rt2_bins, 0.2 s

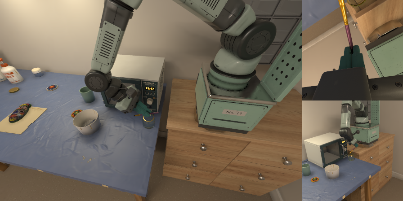R 315 147 168, -67 -10 -73, -17 -94 29, 5. Camera 224 492 556, 15 -73 -67, -98 -19 -1

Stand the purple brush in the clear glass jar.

0 120 118 135 133 150 145 255
